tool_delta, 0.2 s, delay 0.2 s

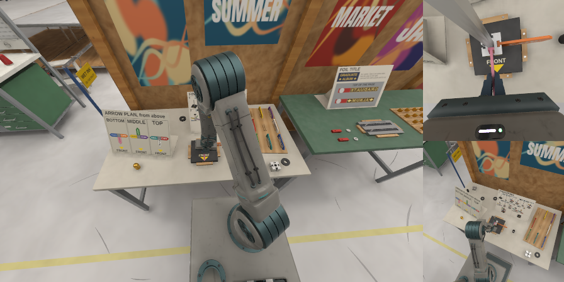R -43 704 463, -14 96 26, 99 13 5, 5. Base. Camera 833, 0 80 61, 100 0 0

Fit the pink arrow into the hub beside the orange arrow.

R498503503499501499495 B500500500
